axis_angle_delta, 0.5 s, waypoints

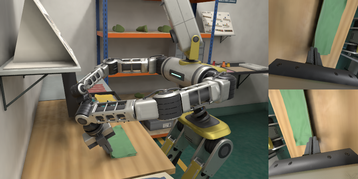R 451 -120 31, -40 24 -88, 89 -9 -44, 2. L 471 79 30, -45 -15 -88, -89 10 44, 2. Base. Camera 710 824 531, -40 -87 -30, -91 41 2

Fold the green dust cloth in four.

right position: 0.1 0.0 -0.1; rotation: -0.15 -0.93 -0.33 0.4; gripper: 2.4
left position: 0.2 0.1 -0.1; rotation: 0.22 -0.96 0.17 0.4; gripper: 2.4
base: 0.0 0.0 0.0
